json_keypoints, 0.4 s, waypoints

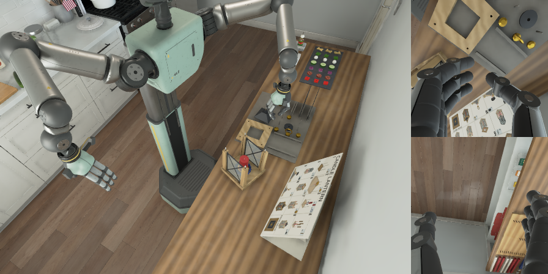R 201 -593 424, 1 0 -100, 91 41 1, 126, tips 0 -75 145, 23 74 147, 0 74 147, -23 74 147. L 519 217 241, -1 -7 -100, 72 69 -5, 18, tips 0 18 145, 23 -16 146, 0 -17 146, -23 -17 147. Base. Camera 810 -639 1188, -41 44 -80, 78 62 -6
{"right": {"points": [200.7, -592.6, 543.6, 134.8, -622.5, 423.2, 268.1, -562.8, 424.0], "thumb": [0.0, -75.3, 145.1], "index": [23.0, 73.7, 146.7], "middle": [0.0, 73.7, 146.7], "ring": [-23.0, 73.7, 146.7]}, "left": {"points": [519.5, 225.7, 361.1, 532.2, 230.6, 240.4, 505.0, 204.3, 242.4], "thumb": [0.0, 18.5, 144.6], "index": [23.0, -16.5, 146.0], "middle": [0.0, -17.1, 146.1], "ring": [-23.0, -16.9, 146.5]}, "base": [0.0, 0.0, 0.000]}

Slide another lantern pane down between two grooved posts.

{"right": {"points": [200.6, -592.6, 543.6, 134.6, -622.6, 423.2, 268.0, -562.9, 423.9], "middle": [0.0, 73.6, 146.8], "ring": [-23.0, 73.6, 146.8]}, "left": {"points": [538.7, 367.6, 351.6, 555.5, 372.4, 231.4, 522.3, 354.5, 232.0], "thumb": [0.0, 18.6, 144.5], "index": [23.0, -16.6, 146.0], "middle": [0.0, -17.2, 146.1], "ring": [-23.0, -17.4, 146.5]}, "base": [0.2, 0.1, 0.000]}
